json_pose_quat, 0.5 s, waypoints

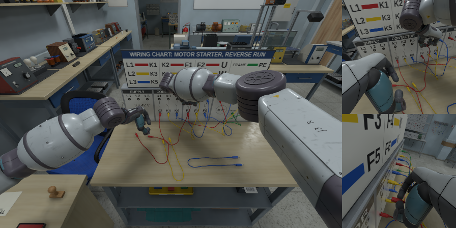R 933 -124 991, 34 -8 -94, -10 -99 5, 0, tips 24 42 133, 28 68 136, 9 56 79. L 684 108 1026, 4 -42 -90, -100 -8 -1, 13, tips 24 -35 133, 26 -82 136, 9 -55 93. Base. Head 0 38. Camera 161 0 1521, 79 0 -62, 0 -100 0
{"right": {"position": [0.933, -0.124, 0.991], "rotation": [0.034, 0.983, -0.042, 0.174], "gripper": 0.000, "thumb": [0.024, 0.042, 0.133], "index": [0.028, 0.068, 0.136], "middle": [0.009, 0.056, 0.079]}, "left": {"position": [0.684, 0.108, 1.026], "rotation": [0.145, 0.717, -0.662, 0.163], "gripper": 0.013, "thumb": [0.024, -0.035, 0.133], "index": [0.026, -0.082, 0.136], "middle": [0.009, -0.055, 0.093]}, "base": [0.000, 0.000, 0.000], "head": [-0.001, 0.663]}

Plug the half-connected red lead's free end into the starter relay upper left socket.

{"right": {"position": [0.939, -0.124, 0.992], "rotation": [0.035, 0.983, -0.047, 0.173], "thumb": [0.025, 0.051, 0.129], "index": [0.029, 0.059, 0.131]}, "left": {"position": [0.684, 0.109, 1.025], "rotation": [0.145, 0.717, -0.662, 0.164], "middle": [0.009, -0.055, 0.092]}}
